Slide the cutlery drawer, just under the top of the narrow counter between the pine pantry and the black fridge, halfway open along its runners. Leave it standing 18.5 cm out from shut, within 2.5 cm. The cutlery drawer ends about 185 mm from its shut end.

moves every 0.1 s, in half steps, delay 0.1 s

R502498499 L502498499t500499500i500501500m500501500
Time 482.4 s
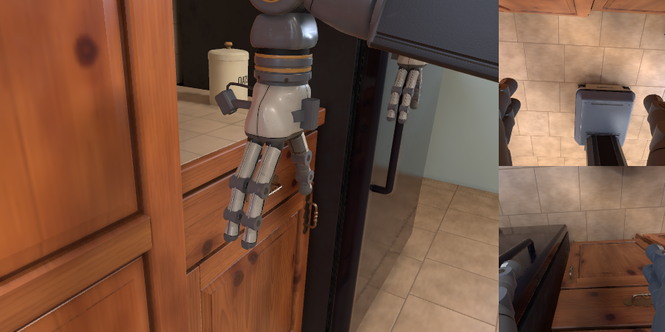C522 R586547460500600501443500418126t500425646i512574647m488574647e602493441 L509555356501600499557500582126t500575645i512426647m488426647e530498343

L503498505499504502500t500491500i500509500m500509500
L506500516498508506500t500488500i500512500m500512500
L510502530499514510500t500489500i500511500m500511500
L512506543498520514500t500492500i500511500m500511500
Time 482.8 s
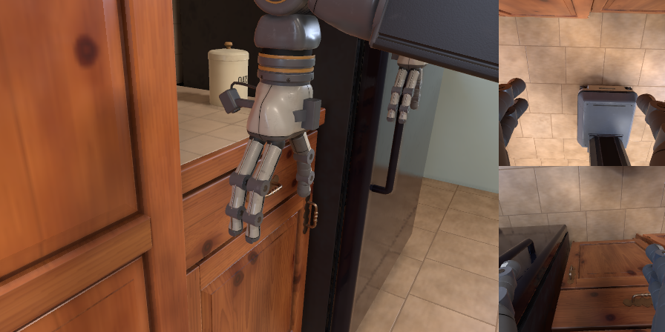C522 R586547460500600501443500418126t500425646i512574647m488574647e602493441 L510555358498600499560502580113t500565646i512436647m488436647e531498344

R501496498 L514508552497524518500t500493500i500511500m500511500
L516512559498526522500t500494500i500511500m500511500
L519514562498528522500t500494500i500511500m500511500
L521516563498530522500t500494500i500511500m500511500
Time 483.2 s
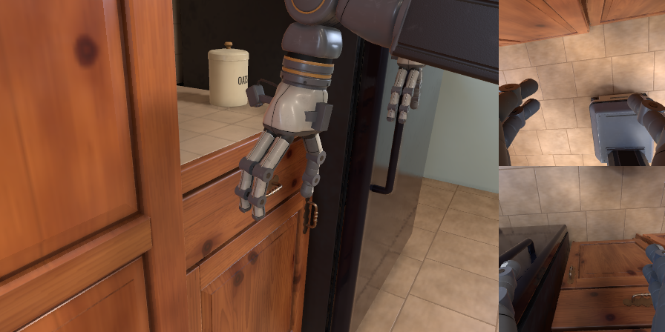C522 R586547460500600501443500418126t500425646i512574647m488574647e602493441 L512558370484599498572513568092t500557646i512448647m488448647e539501353

L520516560496530522500t500493500i500511500m500511500
L520516560496530522500t500492500i500511500m500511500
L520518560498530522500t500491500i500512500m500512500
L520518560498530522500t500491500i500512500m500512500
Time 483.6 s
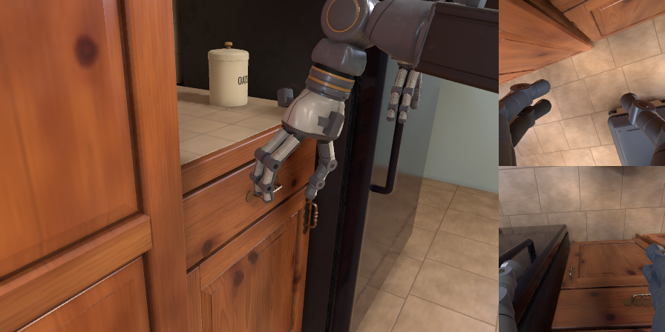C522 R586547460500600501443500418126t500425646i512574647m488574647e602493441 L516562383469595500583527550071t500549646i512461647m488461647e550506363

L520518560498530522500t500491500i500512500m500512500
L520520560498530522500t500491500i500506500m500506500
L520520560498530522500t500489500i500506500m500506500
L518520560496530522500t500488500
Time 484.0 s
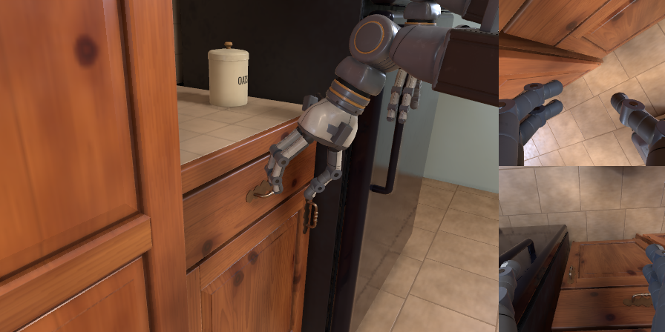C522 R586547460500600501443500418126t500425646i512574647m488574647e602493441 L519567396455589507586541530049t500538646i512472647m488472647e561512371

L518520560498530522500t500495500i500502500m500502500
L518522558498530522500t500492498i500508498m500508498
L516522557498528522500t500495500i500501500m500501500
L516524559496530520500t500492498i500505499m500505499
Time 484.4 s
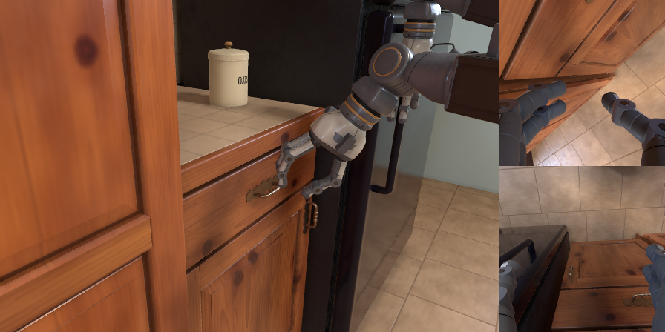C522 R586547460500600501443500418126t500425646i512574647m488574647e602493441 L523571409444581515583555510033t500528645i512478646m488478646e569520377

L514524558496530520500t500487497i500508498m500508498
L514524556498530522500t500499500i500498500m500498500
L513524556498530522500t500503501
L510526557498530522500
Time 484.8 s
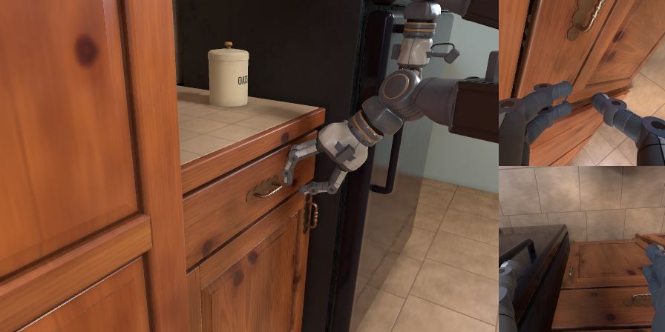C522 R586547460500600501443500418126t500425646i512574647m488574647e602493441 L525577422436572526573567492022t500520644i512481645m488481645e575529383

L508528559498530522500
L506528556498530522500
L500526550496528520500
L496526543497524518500
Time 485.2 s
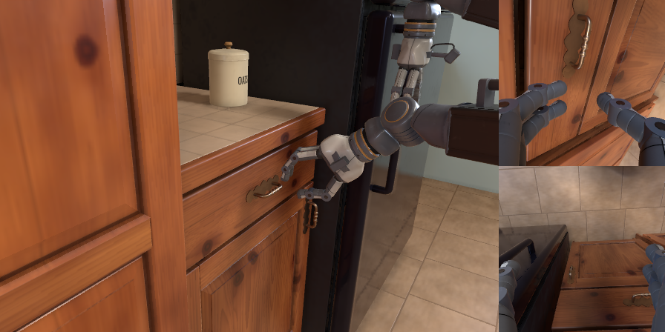C522 R586547460500600501443500418126t500425646i512574647m488574647e602493441 L526583434433563539558577475031t500524645i512477646m488477646e578539388

L493520531498518514500
L492514519500514508500
L492506506501508504500
L496500501
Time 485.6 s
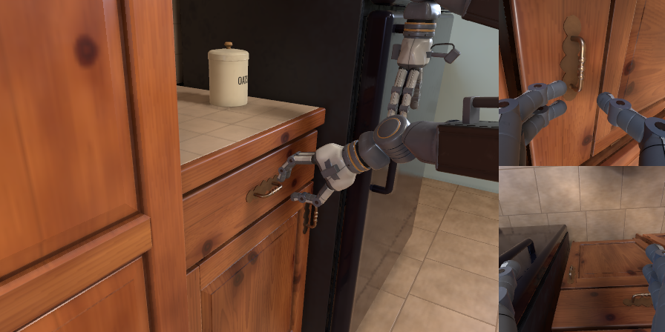C522 R586547460500600501443500418126t500425646i512574647m488574647e602493441 L525588441433558546548582468031t500525645i512476646m488476646e577546390

hold
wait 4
L501494496
hold
hold
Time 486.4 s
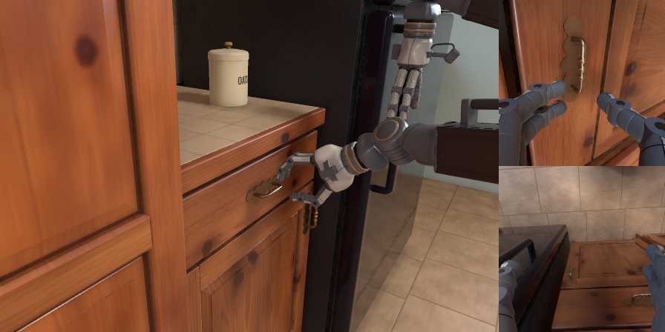C522 R586547460500600501443500418126t500425646i512574647m488574647e602493441 L524587441433557547547582468031t500525645i512476646m488476646e576546390

hold
L494506513t500496500i500504500m500504500
L488516528
L477528541t500499500i500501500m500501500
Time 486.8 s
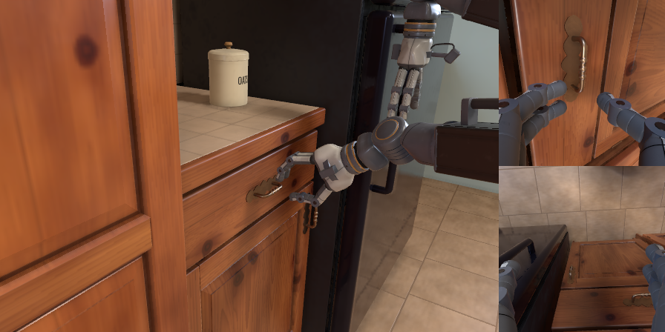C522 R586547460500600501443500418126t500425646i512574647m488574647e602493441 L524588442433557546547582468030t500524645i512477646m488477646e575547391

L470532545t500495498i500504499m500504499
L469528535t500499500i500502500m500502500
L477520520t500495499i500504499m500504499
L489508507t500490497i500507498m500507498
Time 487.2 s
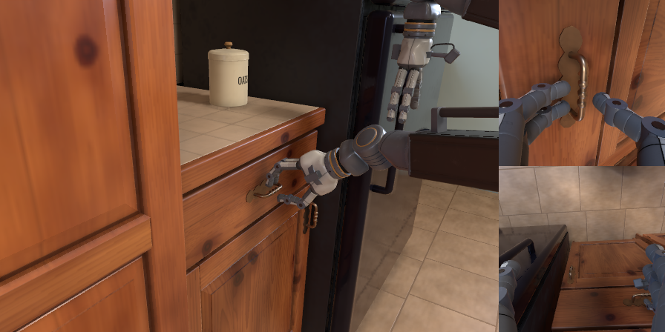C522 R586547460500600501443500418126t500425646i512574647m488574647e602493441 L518594450433557546548582468022t500519644i512481646m488481646e570552400

L498500501t500502501i500499501m500499501
Lt500504501i500498501m500498501
L501496498
Lt500498501i500503501m500503501
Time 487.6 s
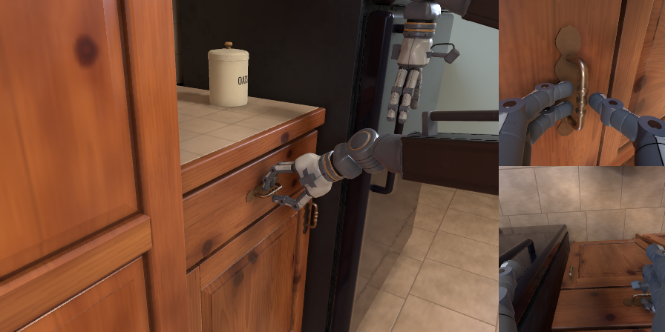C522 R586547460500600501443500418126t500425646i512574647m488574647e602493441 L517596451433557546547582468018t500518644i512483646m488483646e568554401

hold
Li500505500m500505500
Lt500495500i500506500m500506500
Lt500495500i500506500m500506500
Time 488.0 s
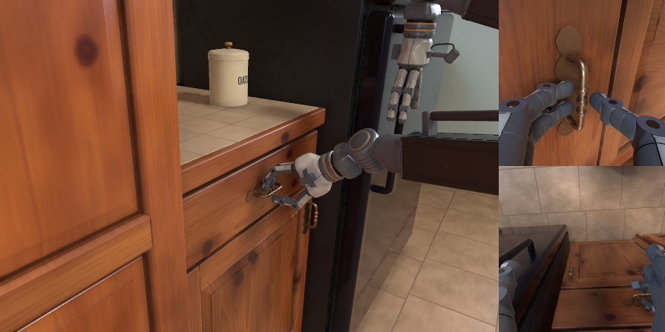C522 R586547460500600501443500418126t500425646i512574647m488574647e602493441 L517596451433557546547582468014t500516645i512485647m488485647e568554401

Lt500495500i500505500m500505500
Lt500495500i500506500m500506500
Lt500495500i500506500m500506500
Lt500496498i500504498m500504498
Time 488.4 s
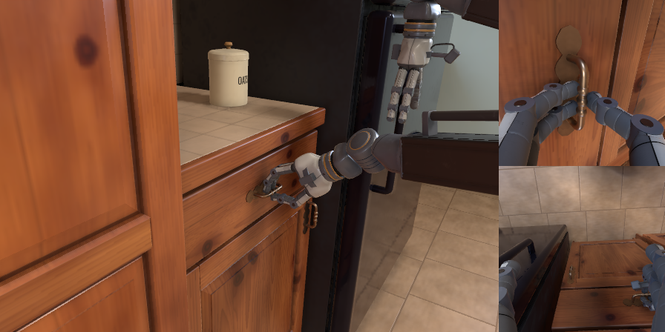C522 R586547460500600501443500418126t500425646i512574647m488574647e602493441 L517596451433557546547582468004t500511646i512490647m488491647e568554401

Lt500486493i500511494m500511494
Lt500477486i500518489m500518489
Lt500476485i500520489m500519489
Lt500477486m500519490
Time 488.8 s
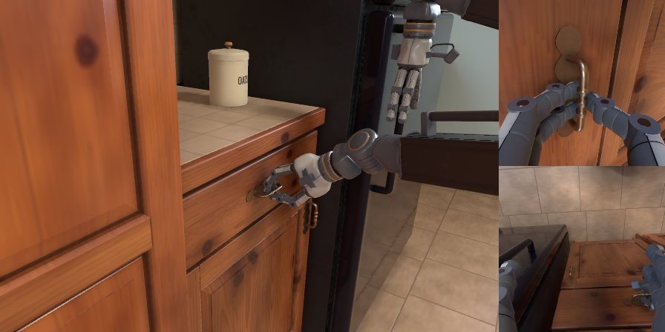C522 R586547460500600501443500418126t500425646i512574647m488574647e602493441 L516596452433558546548582468000t500508644i512494646m488494646e568554401

L511488493i500517491
L518488489t500480488i500516492m500516492
L526488483
L534488477
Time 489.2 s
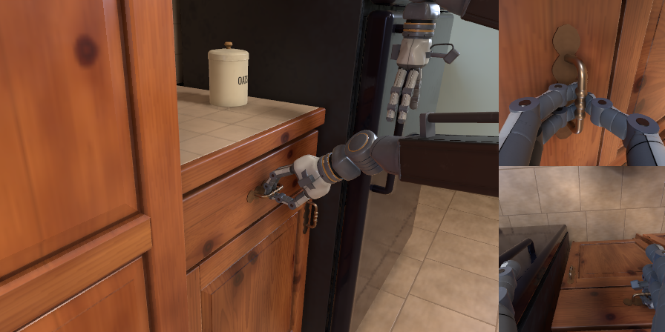C522 R586547460500600501443500418126t500425646i512574647m488574647e602493441 L516597452433558546548582468000t500505643i512496645m488496645e568554401

L547488468
L555488462t500479488i500518491m500517491
L565488457
L573488451
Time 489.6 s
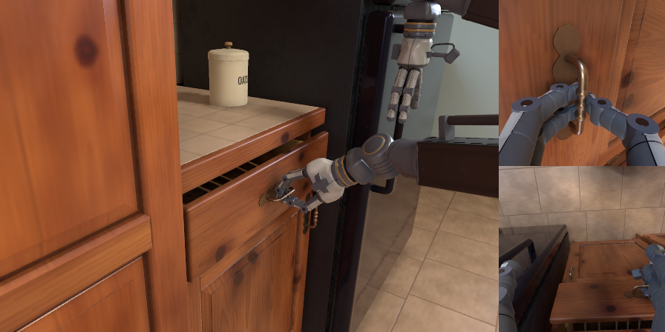C522 R586547460500600501443500418126t500425646i512574647m488574647e602493441 L524597446433558546548582468000t500505643i512498645m488498645e575554396

L578488448t500478486i500515492
L578488448
L576490449
L573490453
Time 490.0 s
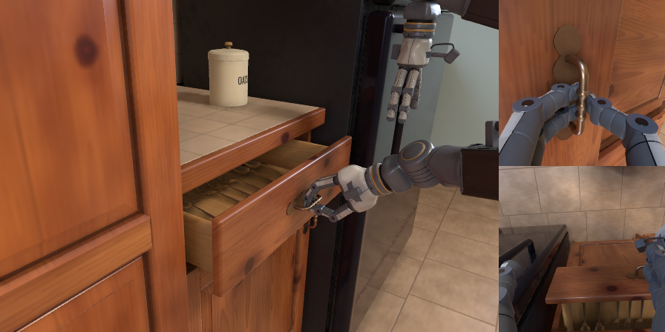C522 R586547460500600501443500418126t500425646i512574647m488574647e602493441 L538597437433557546548582468000t500505643i512498645m488498644e588554386

L564490459
L554490466
L538490476
L528490483
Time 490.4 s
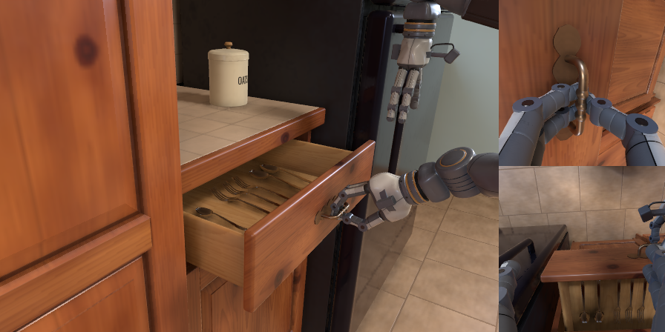C522 R586547460500600501443500418126t500425646i512574647m488574647e602493441 L550597428432557546547582468000t500505643i512498645m488498644e598553377

Li500515491m500516491
hold
L507490498
hold
Lt500483491i500512494m500512494
L507488498t500494497i500504498m500504498
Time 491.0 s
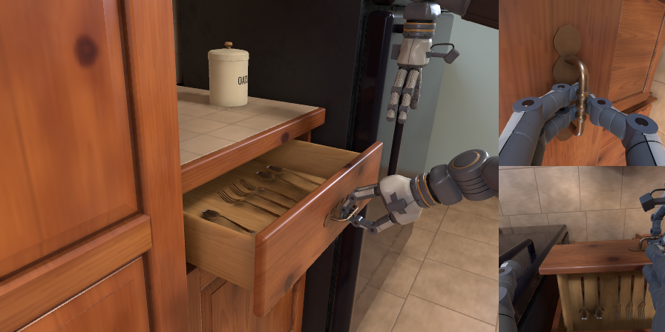C522 R586547460500600501443500418126t500425646i512574647m488574647e602493441 L553597426432557546547582468000t500505643i512499645m488499644e601553375

L509488498t500501500i500499500m500499500
L509488497t500502500i500498500m500498500
L510488495t500502499i500497499m500497499
L510488495t500502499i500497499m500497499
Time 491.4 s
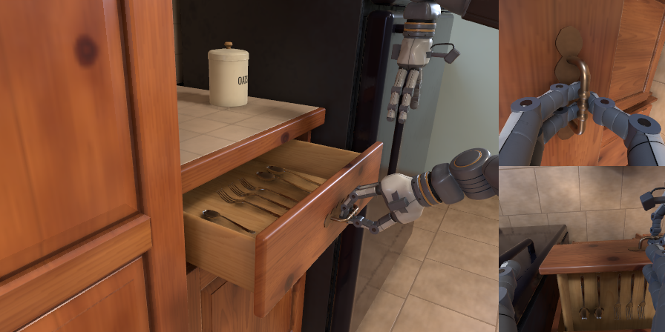C522 R586547460500600501443500418126t500425646i512574647m488574647e602493441 L553596426432557546547582468000t500509645i512496646m488496645e601553375

L512486493t500512500i500485500m500485500
L520482489t500523500i500478500m500478500
L525478485t500529499i500470500m500470500
L534472483t500516500i500481501m500481501
